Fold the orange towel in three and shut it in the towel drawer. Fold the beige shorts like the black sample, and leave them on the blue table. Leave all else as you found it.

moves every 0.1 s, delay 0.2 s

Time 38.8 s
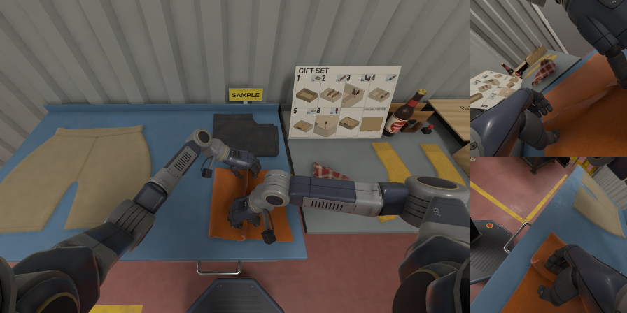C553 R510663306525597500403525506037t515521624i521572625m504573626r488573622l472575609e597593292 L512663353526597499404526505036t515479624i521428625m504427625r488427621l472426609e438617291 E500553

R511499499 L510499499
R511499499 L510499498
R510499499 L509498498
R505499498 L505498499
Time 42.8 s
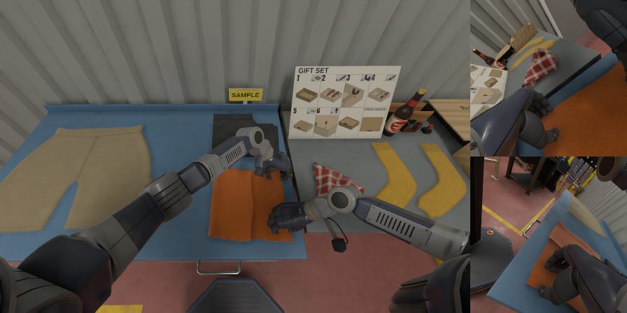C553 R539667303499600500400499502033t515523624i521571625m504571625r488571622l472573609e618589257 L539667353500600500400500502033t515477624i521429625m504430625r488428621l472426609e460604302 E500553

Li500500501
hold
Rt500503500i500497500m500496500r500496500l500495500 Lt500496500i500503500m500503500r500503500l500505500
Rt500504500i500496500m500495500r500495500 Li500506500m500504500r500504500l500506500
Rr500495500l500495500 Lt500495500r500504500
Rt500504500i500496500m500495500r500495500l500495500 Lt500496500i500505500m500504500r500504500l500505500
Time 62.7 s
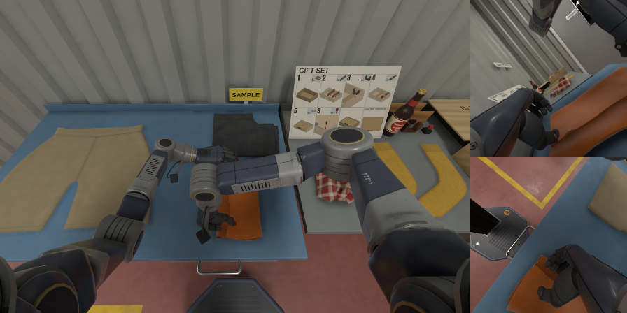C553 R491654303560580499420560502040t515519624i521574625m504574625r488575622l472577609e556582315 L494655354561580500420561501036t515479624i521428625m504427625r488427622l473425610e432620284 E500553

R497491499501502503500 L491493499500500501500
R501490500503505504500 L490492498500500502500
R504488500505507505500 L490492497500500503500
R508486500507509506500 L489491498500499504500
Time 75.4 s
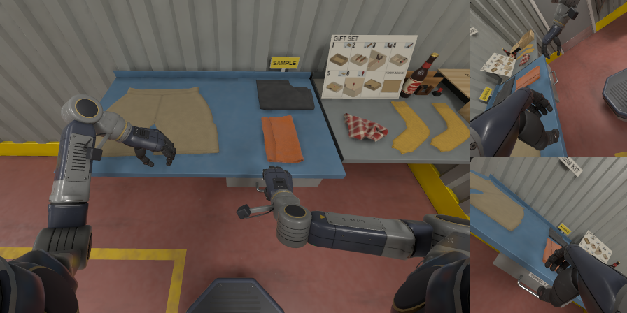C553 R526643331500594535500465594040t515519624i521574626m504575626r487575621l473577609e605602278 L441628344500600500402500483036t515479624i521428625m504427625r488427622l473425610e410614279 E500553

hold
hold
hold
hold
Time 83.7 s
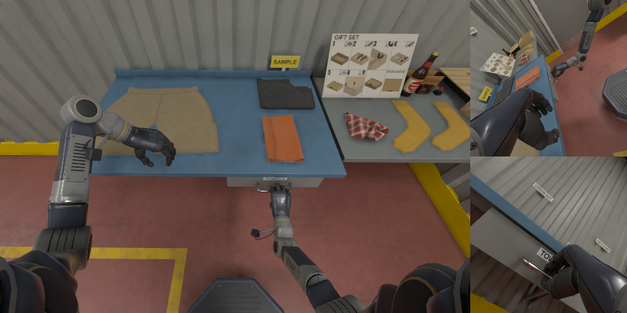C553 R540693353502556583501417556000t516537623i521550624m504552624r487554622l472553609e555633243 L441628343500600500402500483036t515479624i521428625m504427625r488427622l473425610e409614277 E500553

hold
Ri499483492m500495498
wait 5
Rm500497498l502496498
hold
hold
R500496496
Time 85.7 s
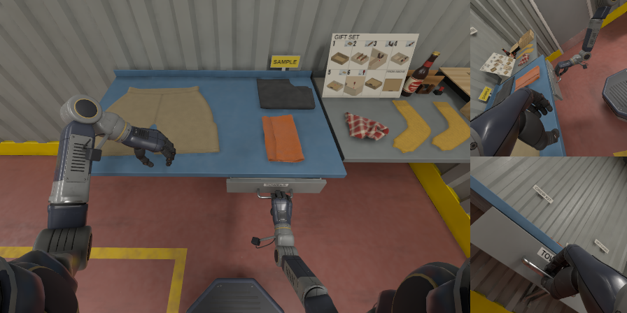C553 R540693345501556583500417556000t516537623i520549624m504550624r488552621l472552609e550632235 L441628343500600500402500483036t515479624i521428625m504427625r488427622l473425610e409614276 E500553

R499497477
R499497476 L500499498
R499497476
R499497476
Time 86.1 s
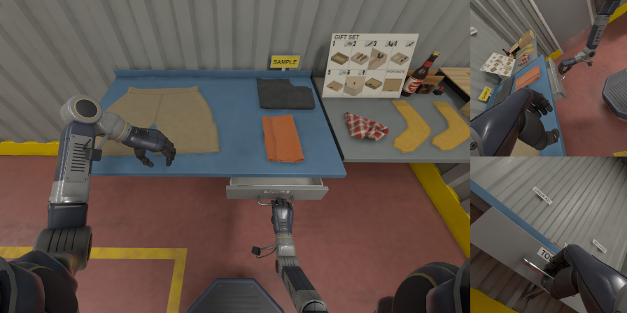C553 R539693337502556583500417556000t516537623i521549624m504550624r488552621l472553609e545631228 L441628343500600500402500483036t515479624i521428625m504427625r488427622l473425610e409614276 E500553

R499497476
R499497476
R499497476
R499497477i498485492r501494497
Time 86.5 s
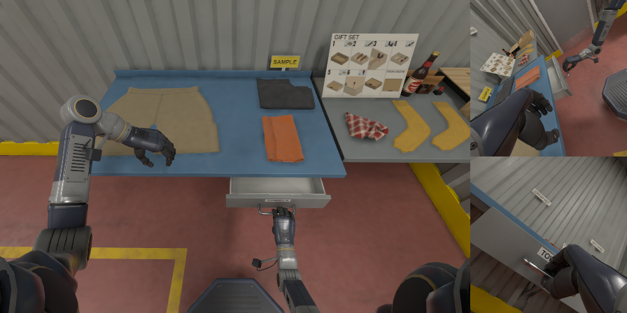C553 R539693328502556583500417556000t516537623i521549624m504550624r488552621l472553609e542629222 L440628343500600500402500483036t515479624i521428625m504427625r488427622l473425610e409614276 E500553

R499498478
R499498478
R499498479
R499498481
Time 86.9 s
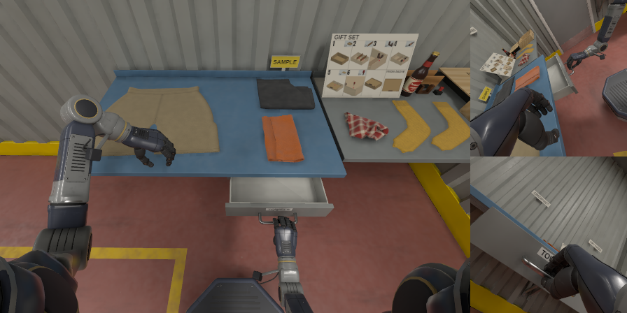C553 R539693319502556583500417556000t516537623i522549624m504550624r488552621l472553609e540627216 L440628343500600500402500483036t515479624i521428625m504427625r488427622l473425610e409614277 E500553

R499498482e493494491
R499498484i498486493m500499499l502496498e493495492
R499498486e496496492
R499498488m500499500e499496493
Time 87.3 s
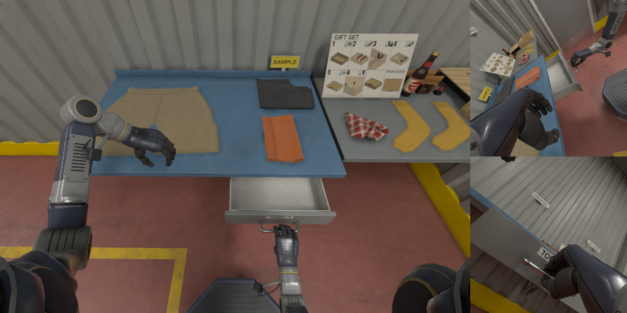C553 R539694311502556583500417556000t516537623i522549624m504550624r488552621l472553609e538625212 L440628343500600500402500483036t515479624i521428625m504427625r488427622l473425610e409614277 E500553

R499498489i500485493
R500498491
R500498494
Ri497486493r500493496
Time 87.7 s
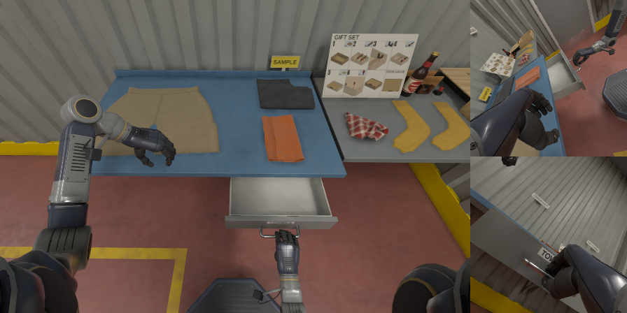C553 R539694307502556583500417556000t515537623i520550624m504550624r488552621l471553609e537623210 L440628343500600500402500483036t515479624i521428625m504427625r488427622l473425610e409614277 E500553

hold
Rl503496499
hold
R499497495
R499497492
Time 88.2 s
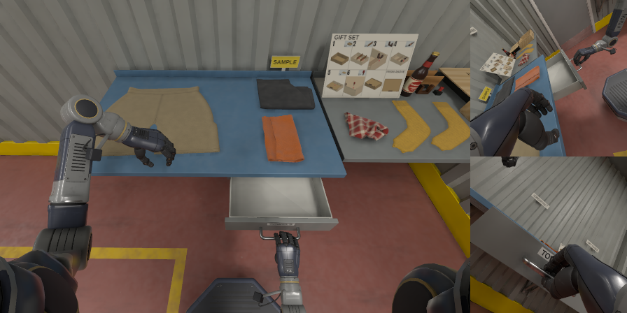C553 R539694306502556583500417556000t515538623i522549624m504550624r487552621l472553609e537623209 L440628343500600500402500483036t515479624i521428625m504427625r488427622l473425610e409614277 E500553

R499498490
R499498491
R499497493
hold
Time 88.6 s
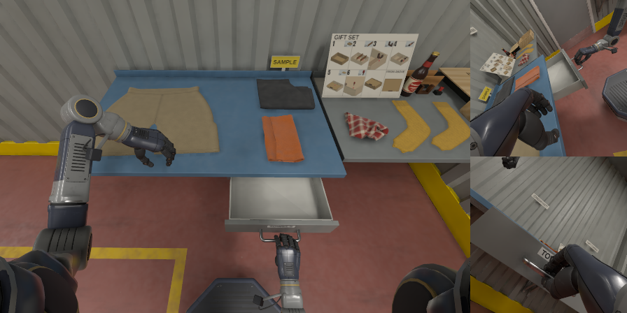C553 R539694303502556583500417556000t515538623i522549624m504550624r487552621l472553609e537622208 L440628343500600500402500483036t515479624i521428625m504427625r488427622l473425610e409614277 E500553

hold
Rl503495498
hold
R499498495
R499498492
R499498490
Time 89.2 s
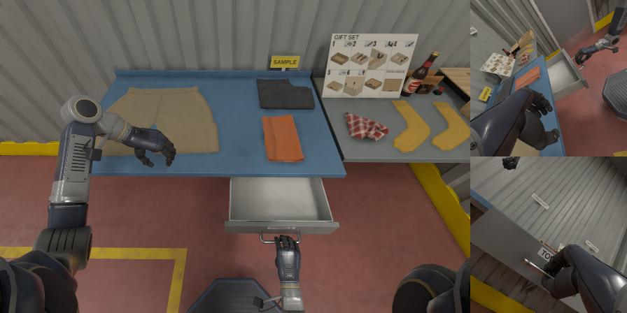C553 R539694302502556583500417556000t515537623i522549624m504550624r487552621l472553609e537622208 L440628343500600500402500483036t515479624i521428625m504427625r488427622l473425610e409614277 E500553

R499497491r502493496
R499497494l504495498
hold
hold
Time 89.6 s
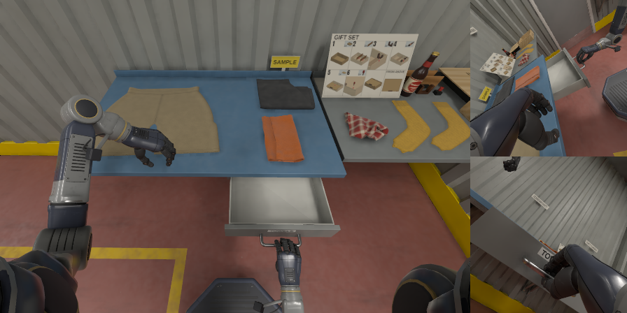C553 R539694299502556583500417556000t515537623i522549624m504550624r488552621l472553609e537621207 L440628343500600500402500483036t515479624i521428625m504427625r488427622l473425610e409614277 E500553

R499498494t505537480l503496498
R499498491
R499497490
R499497491
R499497494
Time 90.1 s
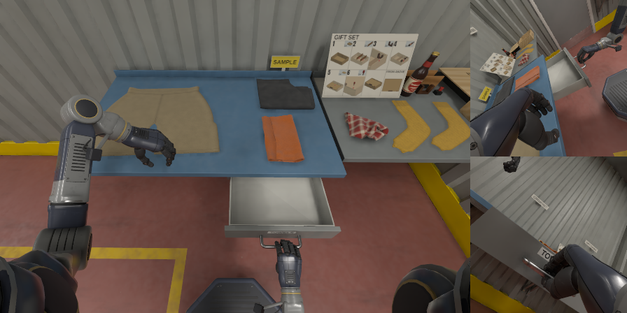C553 R539694298502556583500417556000t515538623i522549624m504550624r488552621l472553609e537621206 L440628343500600500402500483036t515479624i521428625m504427625r488427622l473425610e409614277 E500553

Rm501500500
hold
hold
Rt502520492i498493497r500497498l502498499
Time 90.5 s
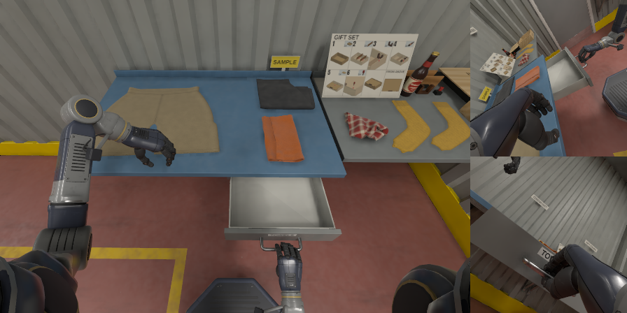C553 R539694296502556583500417556000t515538623i522549624m504550624r488552621l472553608e537620205 L440628343500600500402500483036t515479624i521428625m504427625r488427622l473425610e409614277 E500553

Rt500499500i500499500r500499500l500499500
R499497497t500499500i500501500m499502500r500501500l500502500
Rt500499500i501503500m499503500r500503500l500503500
Rt501500499i501504500m499504500r500504500l500505500
Rt501496499i501511500m500511500r500509500l499508500
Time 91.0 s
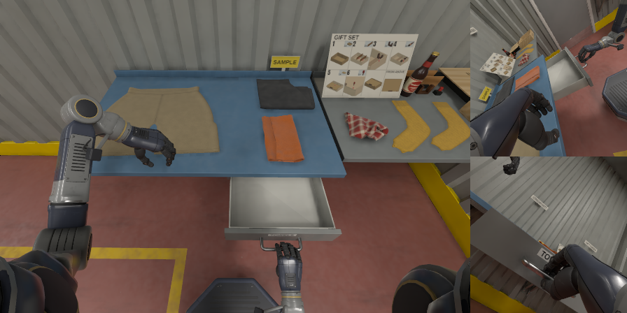C553 R539693296501555583500417555003t514533624i522550625m505550624r488552621l472553608e537620205 L440628343500600500402500483036t515479624i521428625m504427625r488427622l473425610e409614277 E500553

R501501499t501485500i500518501m500513500r500515500l500517501
Rt500483500i499517501m500515501r500512500l500515501
Rt500491501i498511501m500511501r500511501l501511500
Rt500501500m500507501
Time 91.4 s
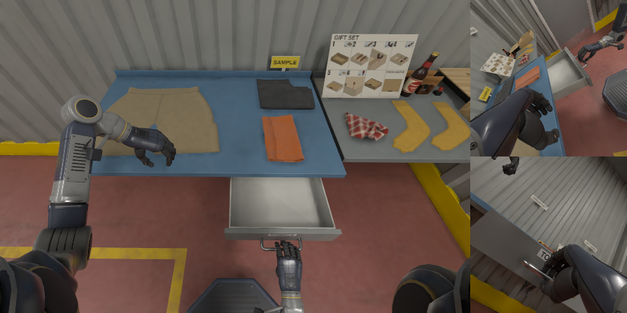C553 R539693296501556583501417556019t515528624i523561625m504561624r488562621l471563609e537620205 L441628343500600500402500483036t515479624i521428625m504427625r488427622l473425610e409614277 E500553

hold
Rt500503500l500501500
hold
R500499499
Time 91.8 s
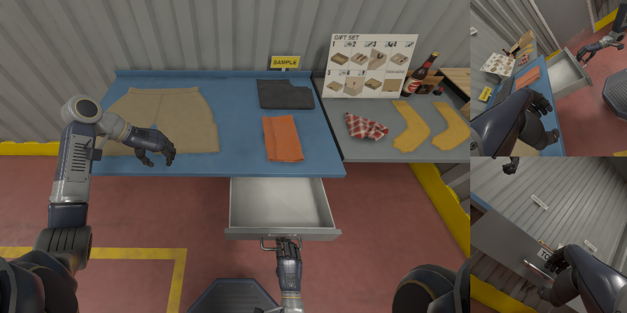C553 R539693296501556583501417556036t515521624i521572626m504572626r488573622l472575609e537620205 L441628344500600500402500483036t515479624i521428625m504427625r488427622l473425610e409614277 E500553

hold
R501499498
R501499498
hold
R500499499
hold
R501499499
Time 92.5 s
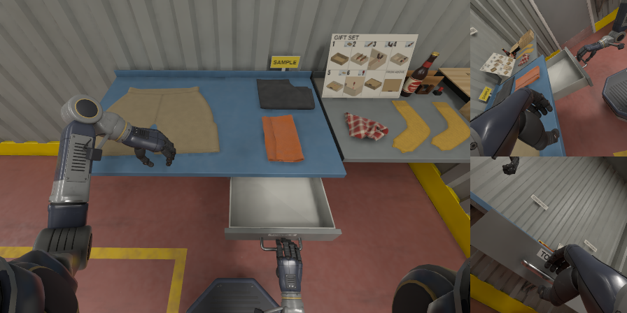C553 R539693296501556583501417556036t515521624i521572626m504572626r488573622l472575609e537620204 L441628344500600500402500483036t515479624i521428625m504427625r488427622l473425610e409614277 E500553

R501499499
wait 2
R501497494t500492500i500508500m500508500r500508500l500508500
R501494488t500488500i500512500m500512500r500512500l501510500
R500492484
R500491483
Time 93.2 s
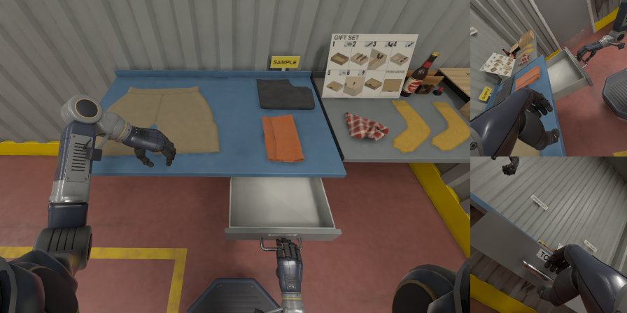C553 R539692295501556583501417556039t515520624i521574626m504574626r488575622l472577609e537619203 L441628343500600500402500483036t515479624i521428625m504427625r488427622l473425610e409614277 E500553

R501489483l500503500
R501487485
R501485490499501500500
R501483496498500500500
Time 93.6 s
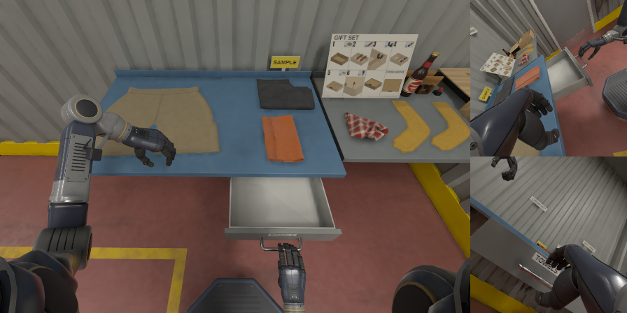C553 R539688288501556583501417556060t515510624i521584626m504584626r488585622l473585609e536615198 L441628344500600500402500483036t515479624i521428625m504427625r488427622l473425610e409614277 E500553

R502479500497500500500
R502475503497500500500
R503471505496500500500
R503469507495500500500
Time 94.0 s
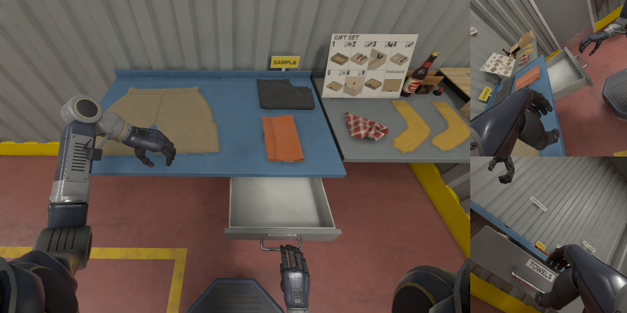C553 R539681286502559581501419559060t515509624i521584626m504584626r488585622l473587609e535608191 L441628344500600500402500483036t515479624i521428625m504427625r488427622l473425610e409614277 E500553

R504468509495500500500
R504468511495500500500
R504471512495500500500e498485491
R505476514495500500500
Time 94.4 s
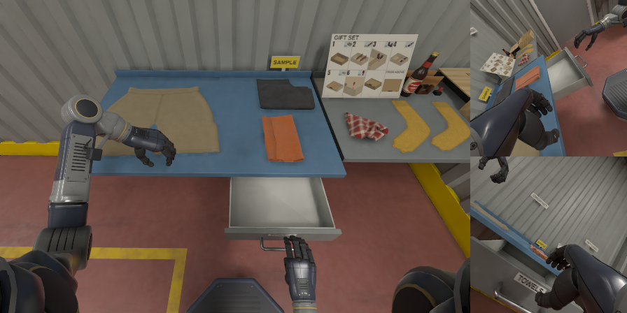C553 R540668289502565576501424565060t515509624i521584626m504584626r488585622l473587609e534598184 L441628344500600500402500483036t515479624i521428625m504427625r488427622l473425610e409614277 E500553

R505480517494501500500
R504482519492500501500
R505483523492500501500
R506484527492500500500
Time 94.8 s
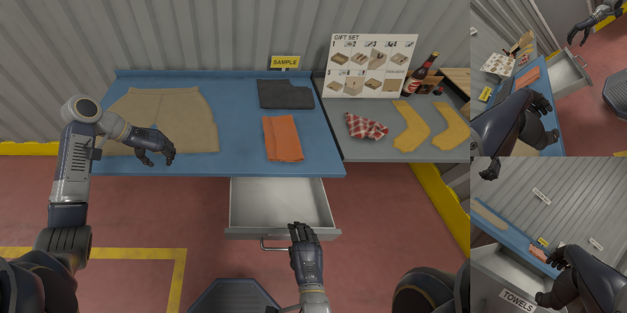C553 R542657295502571570501430571060t515509624i521584626m504584626r488585622l473587609e534593180 L441628344500600500402500483036t515479624i521428625m504427625r488427622l473425610e409614278 E500553

R506485530491500499500
R506485533491500500500
R507486536491501500500
R507488537491501500500
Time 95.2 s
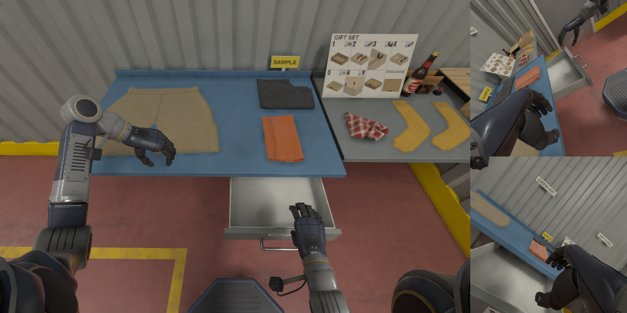C553 R544650307501580560501440580060t515509624i521584626m504584626r488585622l473587609e542600183 L441628344500600500402500483036t515479624i521428625m504427625r488427622l473425610e409614278 E500553

R507490538491500500500
R506491539491500500500
R505492539491500500500
R504494537491501500500
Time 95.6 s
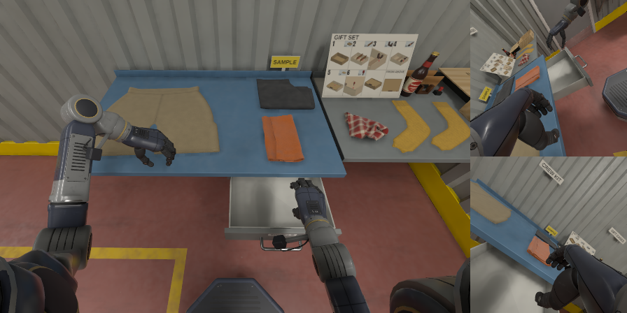C553 R547645323501588548501452588060t515509624i521584626m504584626r488585622l473587609e557617198 L441628344500600500402500483036t515479624i521428625m504427625r488427622l473425610e409614277 E500553

R504497535491500500500
R504499534492500499500
R504500533493500500500
R504501532493500500500
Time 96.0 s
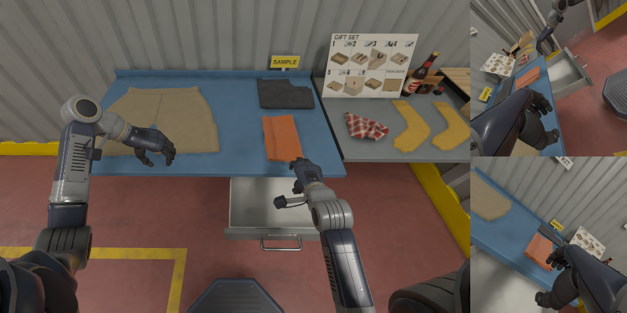C553 R549643340500593536502464593060t515509624i521584626m504584626r488585622l473587609e556630223 L441628343500600500402500483036t515479624i521428625m504427625r488427622l473425610e409614277 E500553

R504503531493500500500
R504504531494500500500
R503505530494500500500
R503506528494501500500
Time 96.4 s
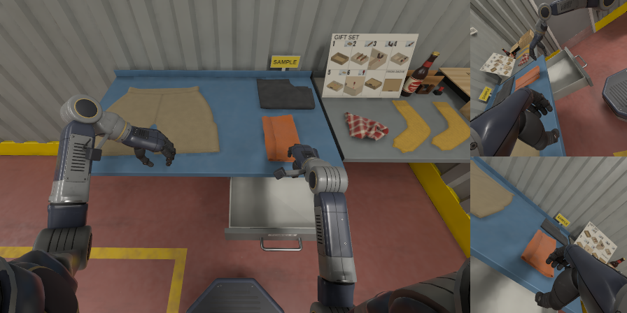C553 R550644354500597525501475597060t515509624i521584626m504584626r488585622l473587609e550633245 L441628343500600500402500483036t515479624i521428625m504427625r488427622l473425610e409614277 E500553

R503507527495501500500
R503508526495500500500
R502508524495500500500
R502508523496500500500
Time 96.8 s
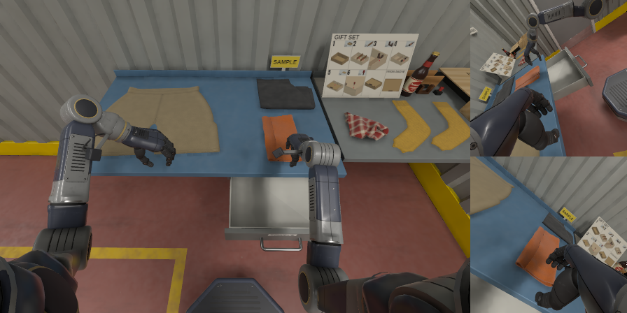C553 R551647367500599515502485599060t515509624i521584626m504584626r488585622l473587609e547631261 L441628343500600500402500483036t515479624i521428625m504427625r488427622l473425610e409614277 E500553

R502508522497500500500
R502507520497500500500
R502507517497500499500
R502507516497500499500
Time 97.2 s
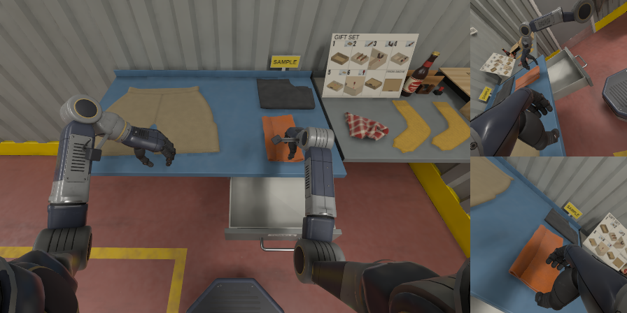C553 R552652377500600508502492600060t515509624i521584626m504584626r488585622l473587609e546627273 L441628343500600500402500483036t515479624i521428625m504427625r488427622l473425610e409614277 E500553

R501507514497500500500
R500506512498500500500
R501505510499500500500
R501503508499500500500
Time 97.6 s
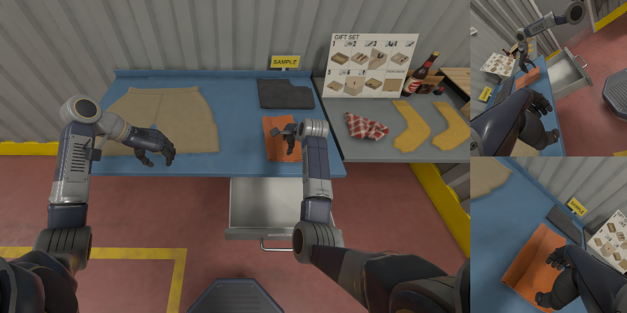C553 R552655384500600502502498600060t515509624i521584626m504584626r488585622l473587609e546622282 L441628343500600500402500483036t515479624i521428625m504427625r488427622l473425610e409614277 E500553

hold
hold
hold
R500502499
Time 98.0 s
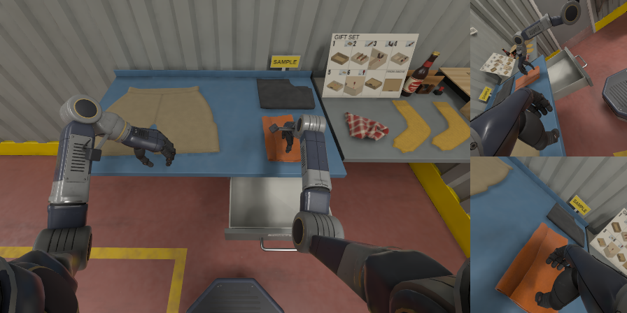C553 R552657388501600500501500600060t515509624i521584626m504584626r488585622l473587609e546620286 L441628343500600500402500483036t515479624i521428625m504427625r488427622l473425610e409614276 E500553

R501504499
R501506499
R501507499
R500509499
